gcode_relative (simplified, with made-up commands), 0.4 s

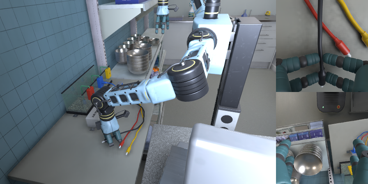R 318 -139 1246, 0 0 -100, 0 100 0, 112, tips 19 -66 131, 19 66 131, -19 66 131, -19 -66 131. L 365 506 917, -2 -2 -100, -75 66 0, 2, tips 19 8 108, 19 -10 107, -19 -11 107, -19 12 107. Base. Camera 51 945 1465, 33 -79 -51, -93 -36 -5

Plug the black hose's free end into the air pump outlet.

T1 G91 G1 X-0.2 Y-0.8 Z0.0
T2 G91 G1 X22.1 Y-68.4 Z6.6 A-0.1 B0.0 C-14.9 S0.0
